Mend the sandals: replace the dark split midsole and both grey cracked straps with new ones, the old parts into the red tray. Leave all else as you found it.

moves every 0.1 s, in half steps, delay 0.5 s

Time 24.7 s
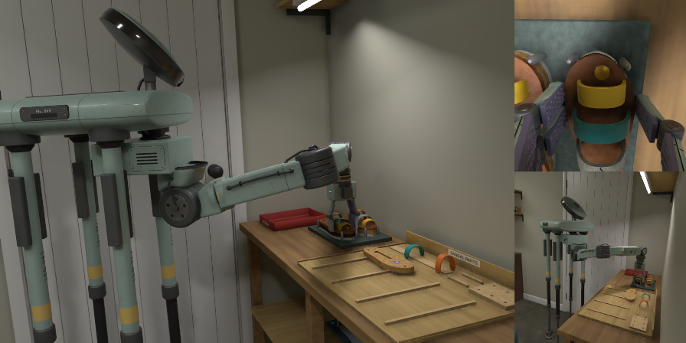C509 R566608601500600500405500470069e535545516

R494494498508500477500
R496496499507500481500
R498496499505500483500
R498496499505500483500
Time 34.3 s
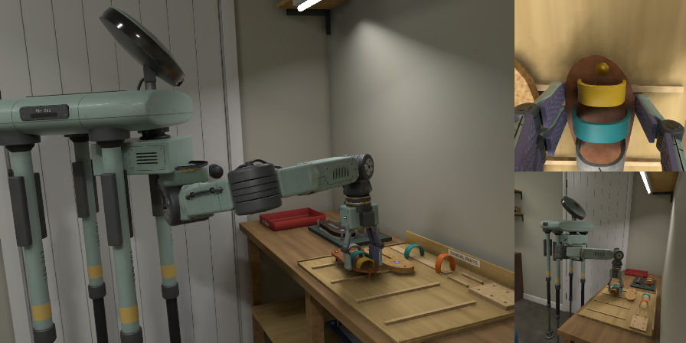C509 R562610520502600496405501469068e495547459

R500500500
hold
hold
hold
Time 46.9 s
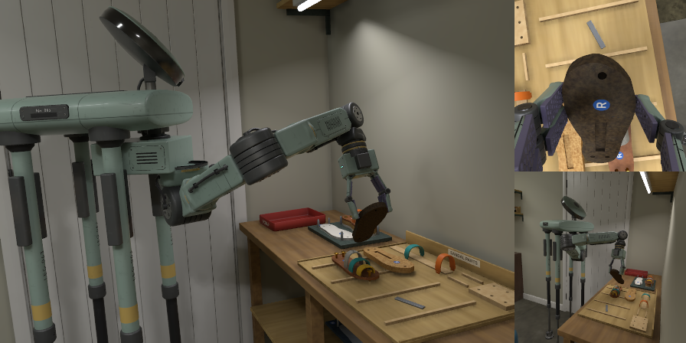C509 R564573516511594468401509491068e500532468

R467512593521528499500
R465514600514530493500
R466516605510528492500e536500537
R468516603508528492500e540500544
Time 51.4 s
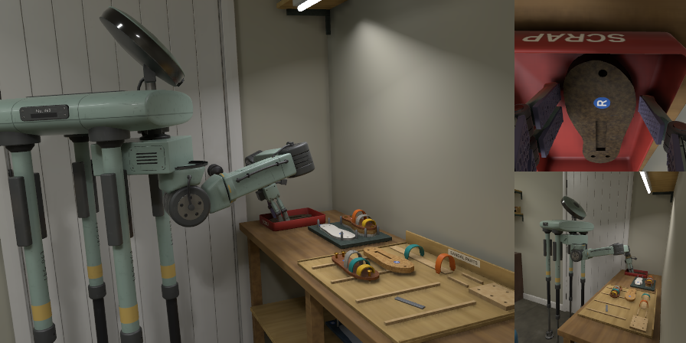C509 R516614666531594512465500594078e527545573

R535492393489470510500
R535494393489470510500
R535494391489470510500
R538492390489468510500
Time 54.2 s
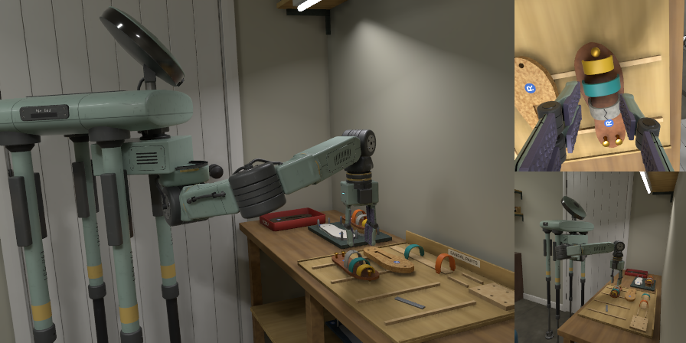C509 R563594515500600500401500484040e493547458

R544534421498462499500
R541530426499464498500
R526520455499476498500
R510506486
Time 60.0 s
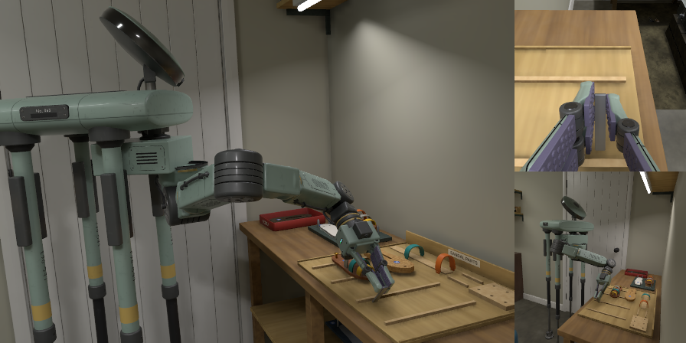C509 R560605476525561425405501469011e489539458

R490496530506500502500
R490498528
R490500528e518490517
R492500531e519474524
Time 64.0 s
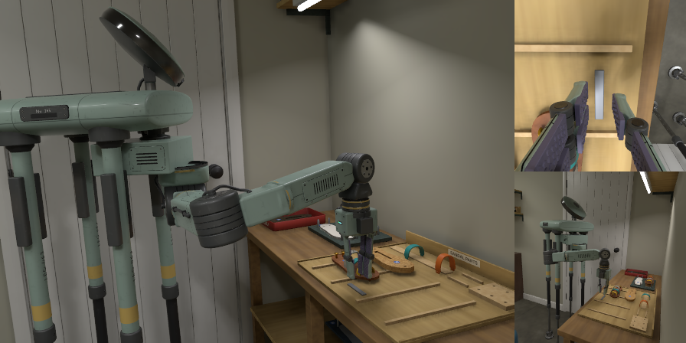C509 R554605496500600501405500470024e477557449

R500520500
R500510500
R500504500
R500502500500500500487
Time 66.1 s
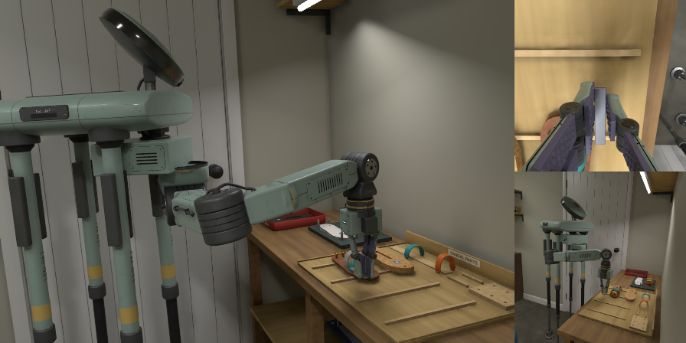C509 R559603498503600498405502470011e484554452

R549502573497498481500
R527516584497496481500e540508529
R507530591497496481500e533514523
R493536581498498483500e526512519
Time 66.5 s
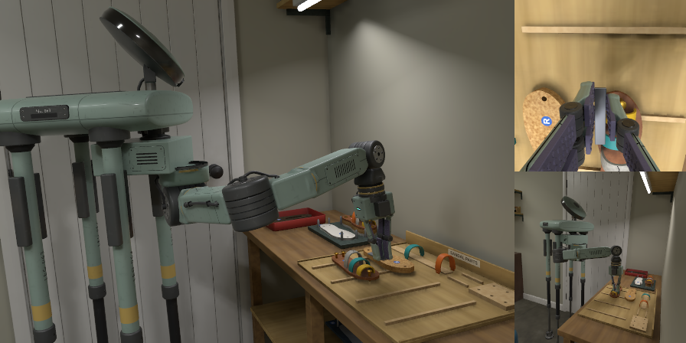C509 R575599512515599495406512468011e498551460

R490526551501498490500e514510510
R495510517501498496500
hold
hold
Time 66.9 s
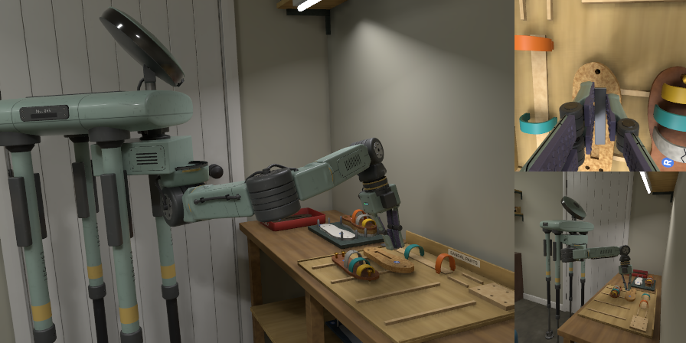C509 R584600529528596493409524465011e507552467

R500506500498504499500
R500514500
R498514499499502498500
R498510501
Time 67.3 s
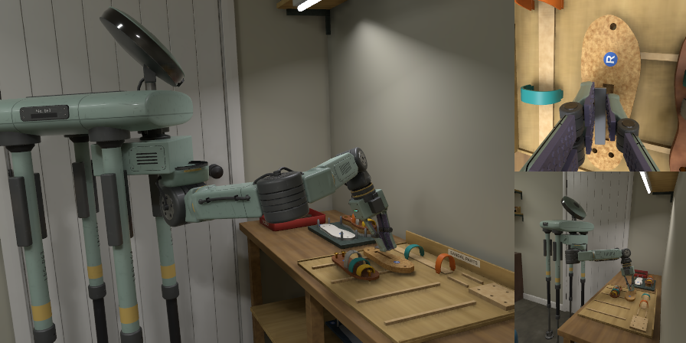C509 R583604538535594493412530464011e509553468

R496506501
R495504503501500504500
R499504502501502513500
R501502502496504522500
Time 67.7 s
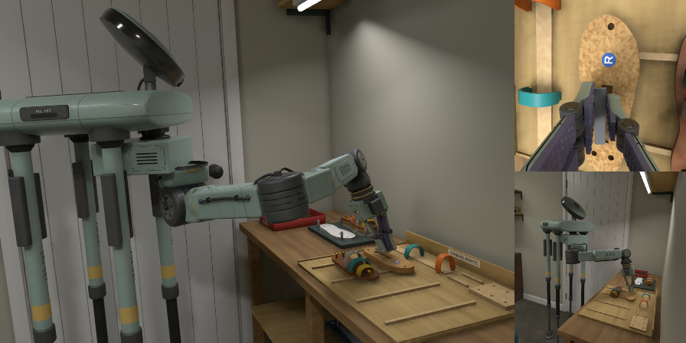C509 R583606538535593491411530466011e510553469

R503502503493504525500
R503502503493506527500
R504502501493506527500
R503502503494504523510
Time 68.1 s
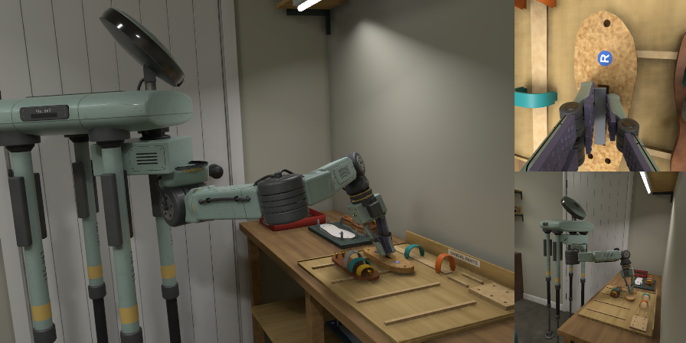C509 R582608538533594492410529466011e511554470

R501500502496502515507
R500500500
hold
hold
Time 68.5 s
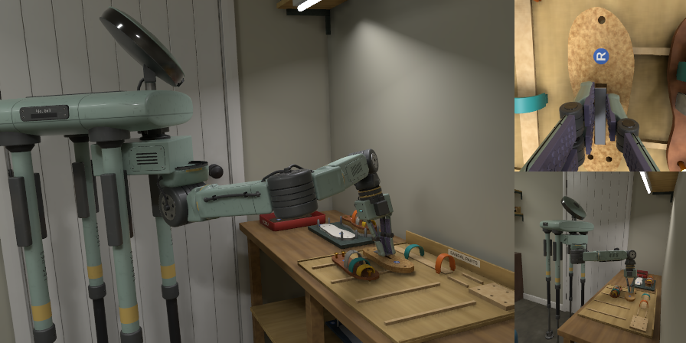C509 R582608539514598486405509469011e518552478

hold
R500486500502500501540
R499470502508500502540
R500464506519500505540
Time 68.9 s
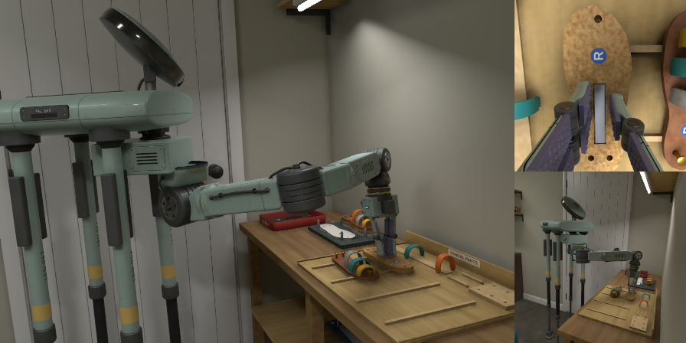C509 R583608539504599484405499470018e520551481

R500468508528500510540
R501482504521500508540
R499494502508500502540
R499500502500500500533
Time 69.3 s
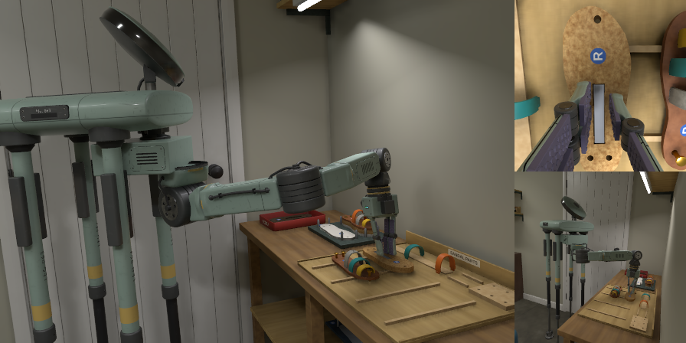C509 R583606539504599485405500470019e520551480

R500500500
hold
hold
R508514477500498500500
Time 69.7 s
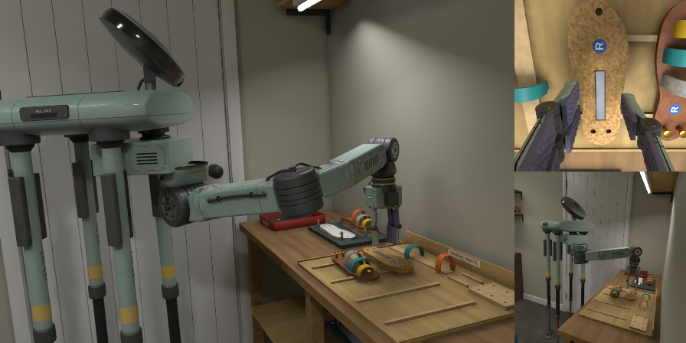C509 R583601540500600500405500470051e518552478

R516528457
R518534447500498500500
R517534453
R510530470
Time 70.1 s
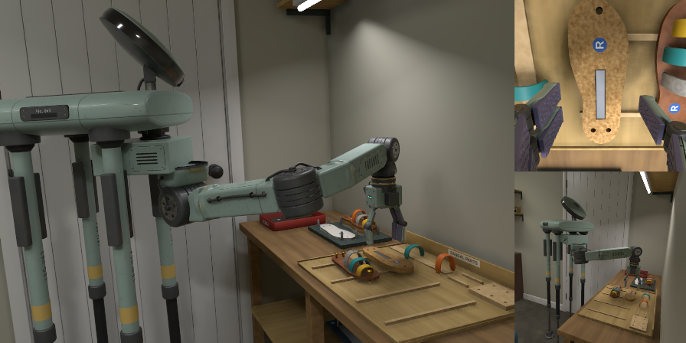C509 R583601540500600500405499470079e518552478

R503524488501498498500
R501520498
R500518500
R500512500
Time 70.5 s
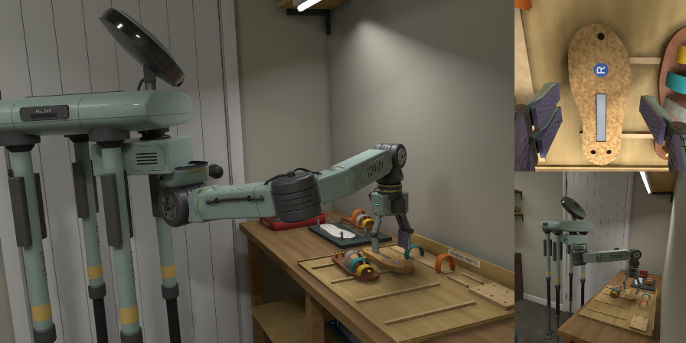C509 R586606531499600500405499469079e516556475

hold
hold
R500500500500500500470
hold
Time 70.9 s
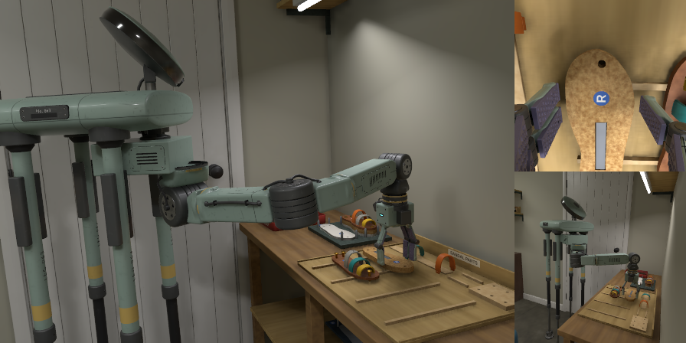C509 R587612529500600500405500468079e515558474

hold
hold
hold
hold
hold
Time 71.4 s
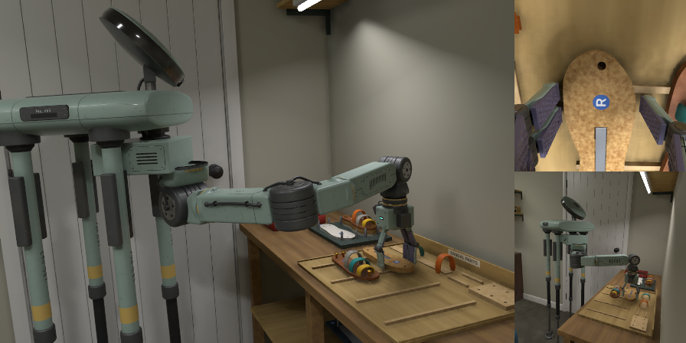C509 R587613529500600500405500468078e515559473

hold
hold
hold
R498460506
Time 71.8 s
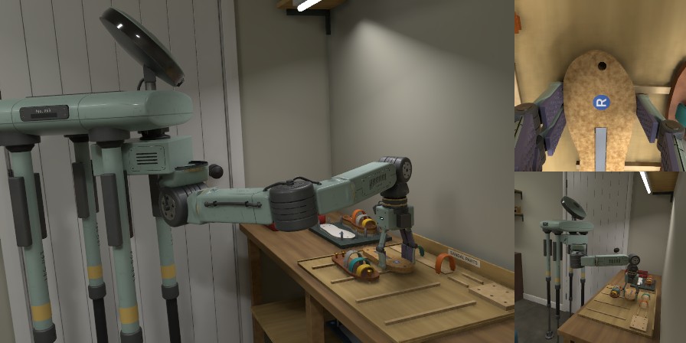C509 R587613529500600500405500468069e515559473

R495424517
R487430548
R480464575500502500500
R476486591
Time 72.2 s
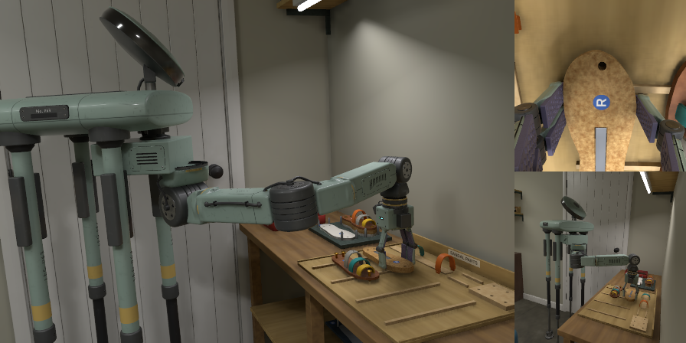C509 R587613529500600500405500468068e515559473

R474492597e530496541
R475496595e533500546
R475498593500502500500e531498548
R473498594
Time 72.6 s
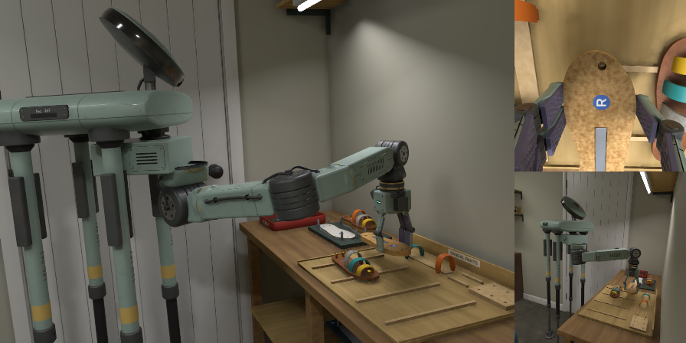C509 R585601536500600500405500468068e518552478

R472500598
R475502595502500501500
R473506594
R471510592
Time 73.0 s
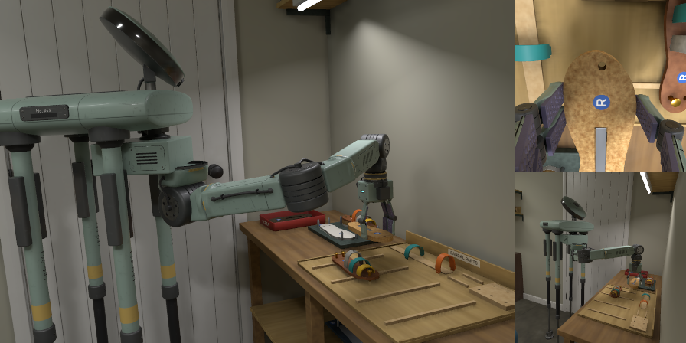C509 R579599556500600499405500469068e525551488

R471514594
R471514592
R473512584
R483508556
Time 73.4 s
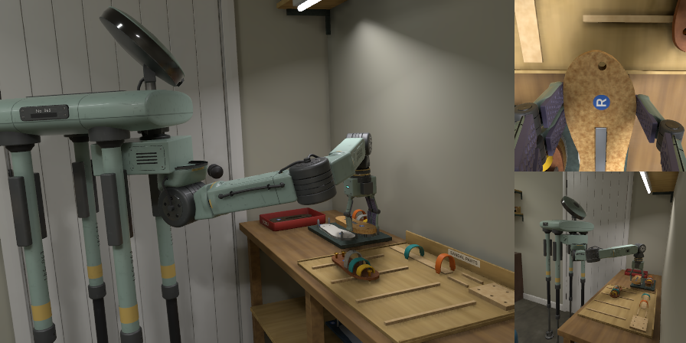C509 R573599577500600499405500470068e531550501

hold
hold
hold
R500508500
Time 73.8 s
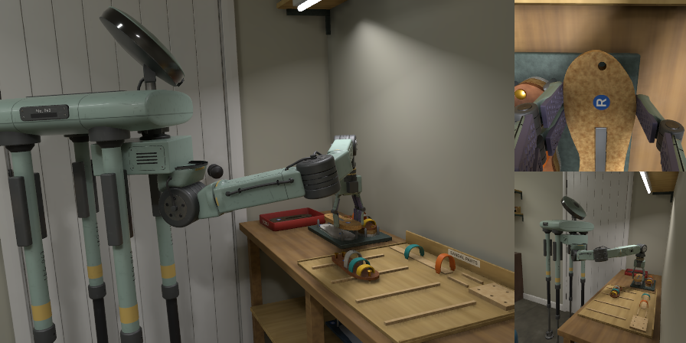C509 R567602597500600499405500470068e535550515

R500518500498500501500
R500522500
R500520500
R500518500
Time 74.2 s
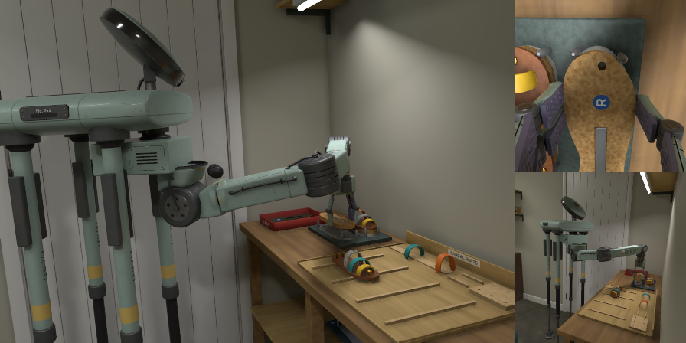C509 R566603602500600500405500470068e536550517

R501516498501502498500
R501514498
R500510500500502500510
R500506500500500500509
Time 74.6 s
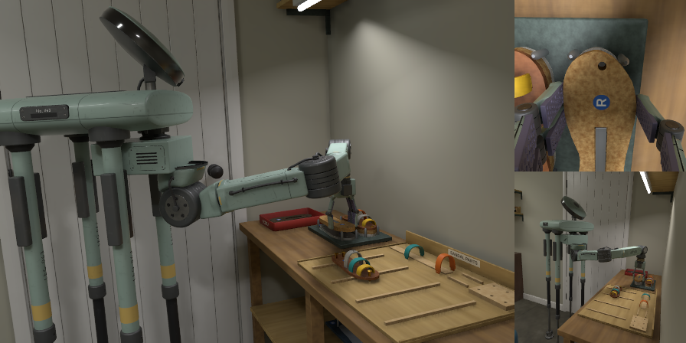C509 R566607602500600498405499470068e536552517

hold
hold
R500496500
R500474500
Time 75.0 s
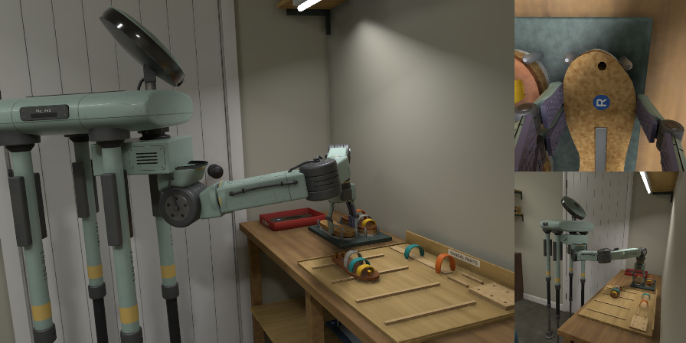C509 R566610602500600499404500471068e536553517

R500456500
R500466500
hold
R500500500
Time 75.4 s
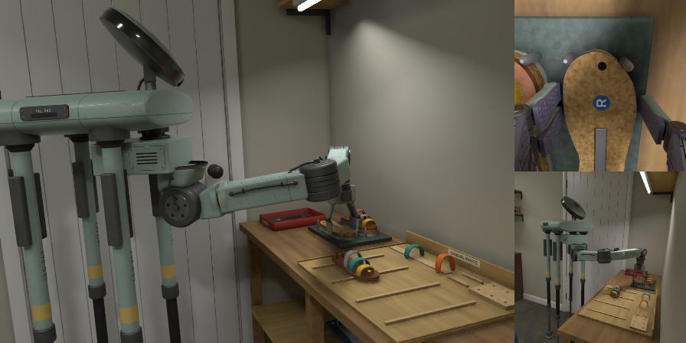C509 R566611602500600499404500470077e536554517

hold
R499494496500500500484
R500470471502500501500
R497448441
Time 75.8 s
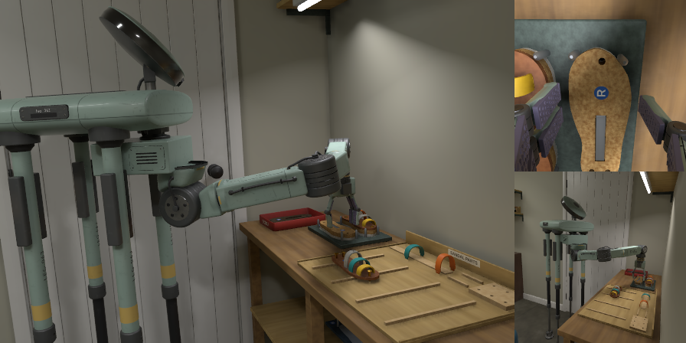C509 R566604602501600499404500470077e536550517

R489458418501500502500
R479480407
R474492402e465508408
R473494400
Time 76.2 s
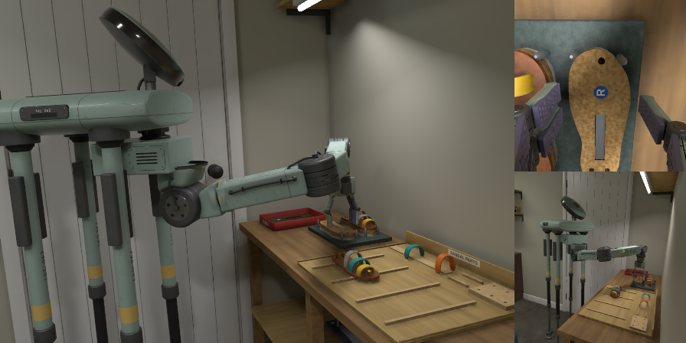C509 R565603601500600499405500470077e535549515

R473496402
R474496404
R476498403
R481500402e433480426
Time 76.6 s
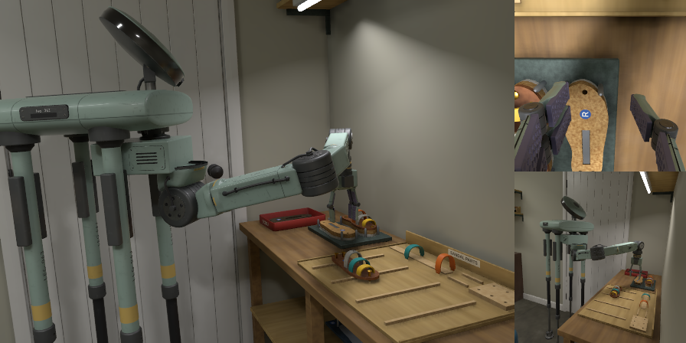C509 R562596583500600500405500470061e529548497

R492504398e429478431
R503506397
R514512400
R520514408
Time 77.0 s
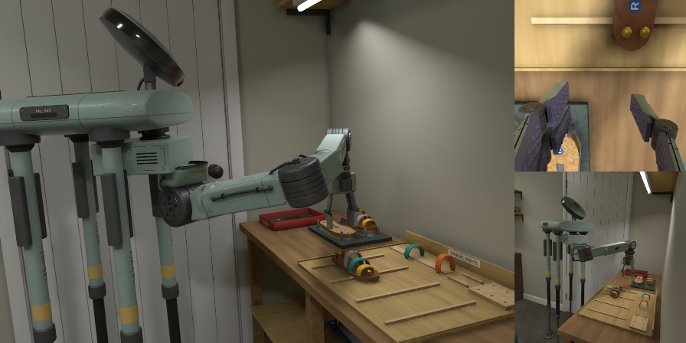C509 R557594561500600500405500470061e517549478

R514508442
R505502483
hold
hold
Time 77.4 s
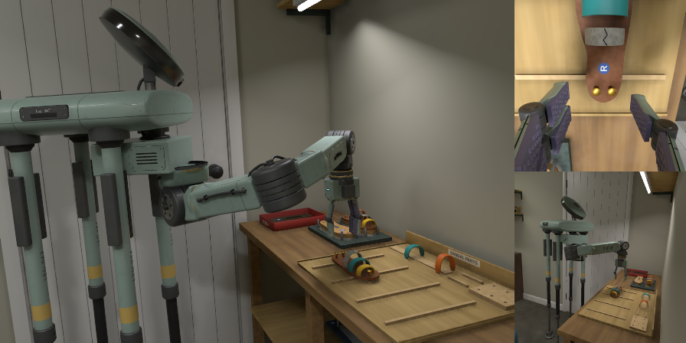C509 R556595539500600500405500470061e503548465

hold
hold
R502522501501500498500
R504542501
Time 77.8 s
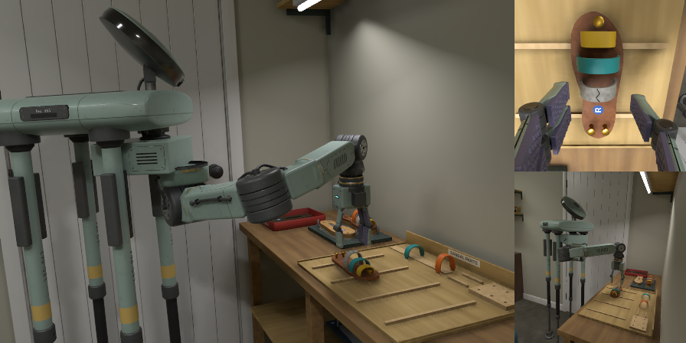C509 R558597529499600500405499470061e500550462

R502544501
R499536502
R500534500
R500530500
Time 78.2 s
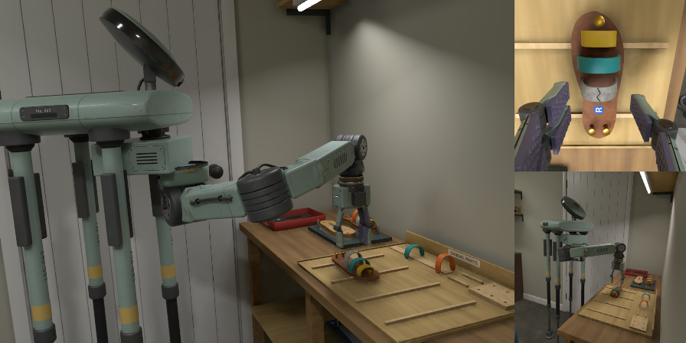C509 R558599529500600500405500470061e500550461

R500518500
hold
hold
R500500500500500500476
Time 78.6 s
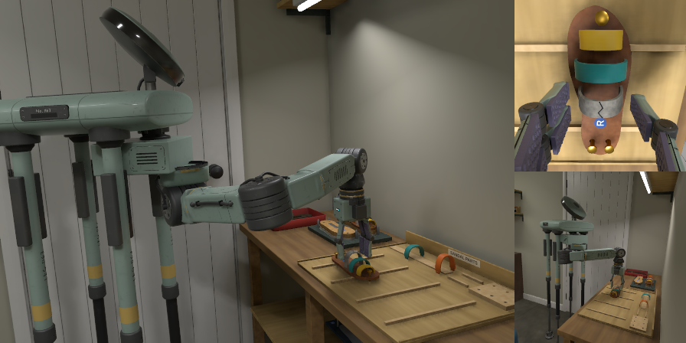C509 R559607530500600500405500470061e500554461

hold
hold
hold
hold
hold
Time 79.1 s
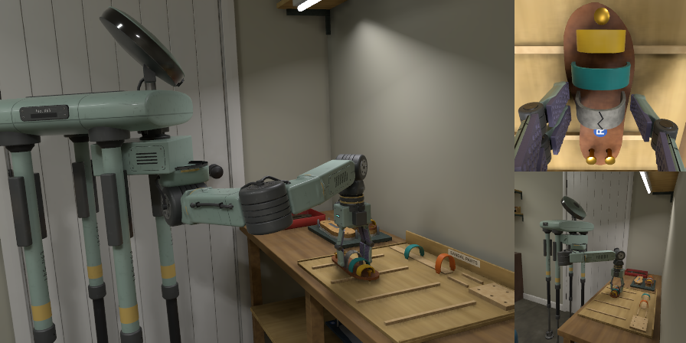C509 R559610530500600500405500470061e500556461

hold
hold
hold
hold
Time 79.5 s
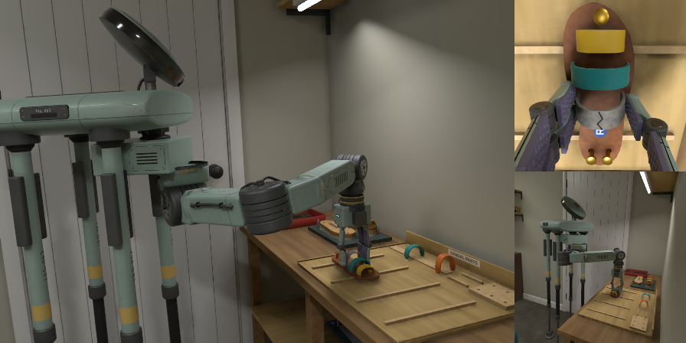C509 R559610530500600500405500470049e500556461

R500486500
R500470500
R502442509
R506424522
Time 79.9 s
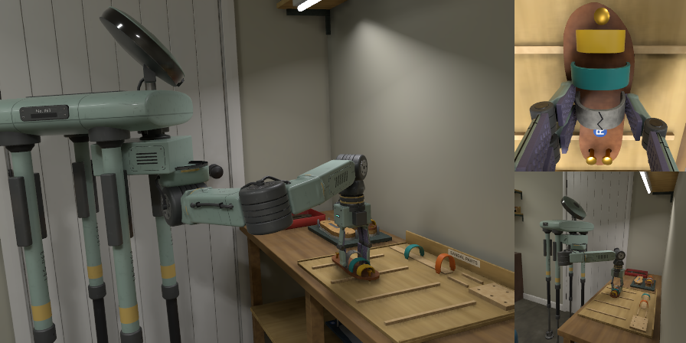C509 R559610530500600500405500470048e500556461

R516438556
R524468587
R527488600
R526492602
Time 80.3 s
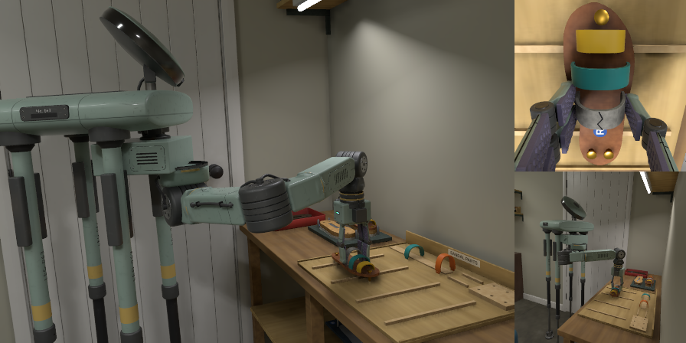C509 R559605530500600500405500470048e501552461

R528494605
R526494602
R522494603501502498500
R518496604
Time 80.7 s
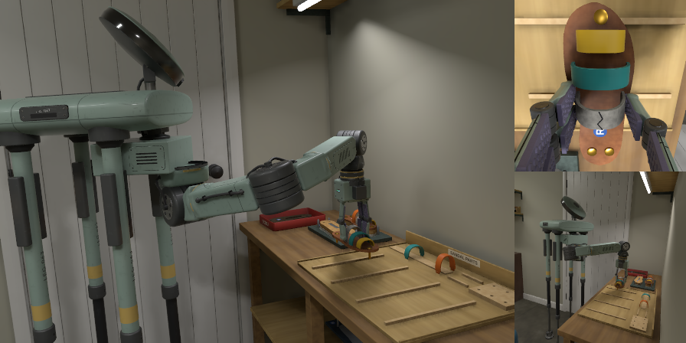C509 R562594544500600500405500470048e512546473

R506500607
R494502606
R485504604
R477508601
